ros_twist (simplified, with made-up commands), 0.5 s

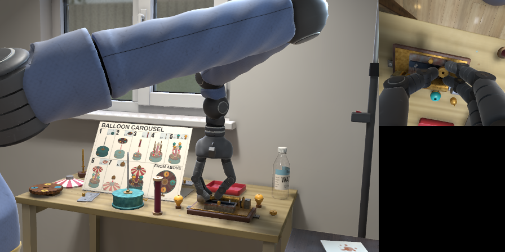R 761 -320 68, 0 1 -100, -24 97 1, 9, tips 0 -18 175, 15 15 178, -15 13 177. Camera -419 -803 446, 89 43 -14, 43 -90 2

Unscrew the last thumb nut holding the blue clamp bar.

twist: {linear: {x: 0.002, y: 0.003, z: 0.000}, angular: {x: -0.01, y: -0.02, z: 1.81}}
gripper: {position: 0.000}
thumb: {thumb_x: 0.000, thumb_y: 0.000, thumb_z: 0.000}
index: {index_x: 0.000, index_y: -0.003, index_z: 0.000}
middle: {middle_x: 0.000, middle_y: 0.000, middle_z: 0.000}
